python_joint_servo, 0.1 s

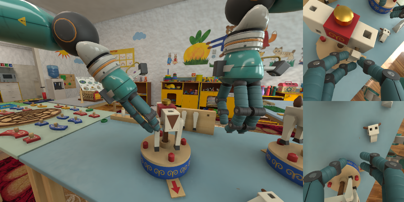R joints 110 65 -80 117 97 -83 -105, 440 -141 153, 0 0 -100, -100 -1 0, 25, tips 0 -22 145, 12 20 147, -12 21 146. L joints 98 70 -79 127 -99 43 -62, 438 37 139, 17 -58 -80, -84 -51 19, 7, tips 0 16 145, 12 -16 146, -12 -1 145. Torso joints 413. Base. Head 6 12. Camera 193 10 250, 97 11 -21, 11 -99 0
right.servo_j([1.917, 1.137, -1.399, 2.039, 1.686, -1.443, -1.831])
right.gripper.move(0.025)
right.move_thumb(0.000, -0.022, 0.145)
right.move_index(0.012, 0.020, 0.147)
right.move_middle(-0.012, 0.021, 0.146)
left.servo_j([1.716, 1.221, -1.378, 2.218, -1.729, 0.747, -1.089])
left.gripper.move(0.007)
left.move_thumb(0.000, 0.016, 0.145)
left.move_index(0.012, -0.016, 0.146)
left.move_middle(-0.012, -0.001, 0.145)
torso.move(0.413)
base.move(0.000, 0.000, 0.000)
head.move(0.111, 0.209)

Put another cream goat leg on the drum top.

right.move_index(0.012, 0.021, 0.147)
right.move_middle(-0.012, 0.020, 0.146)
left.servo_j([1.721, 1.194, -1.376, 2.205, -1.743, 0.755, -1.070])
left.gripper.move(0.000)
left.move_thumb(0.000, 0.012, 0.144)
left.move_index(0.012, -0.011, 0.145)
left.move_middle(-0.012, 0.000, 0.145)
